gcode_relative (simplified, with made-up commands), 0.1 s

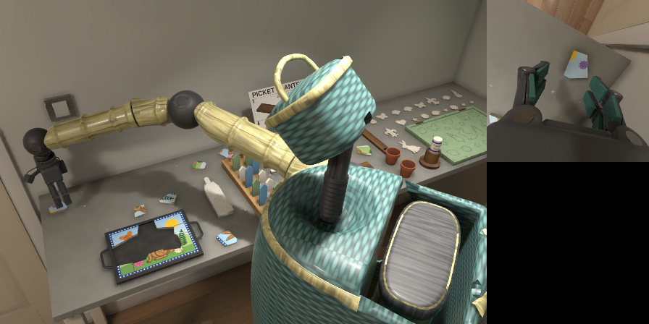R 984 -18 66, -1 0 -100, 88 -47 -1, 73. Base. Camera -81 582 1057, 38 -68 -63, -87 -48 -1

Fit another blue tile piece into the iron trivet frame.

G91 G1 X6.6 Y1.9 Z-1.7 A-0.2 B-0.1 C-1.6 S72.8
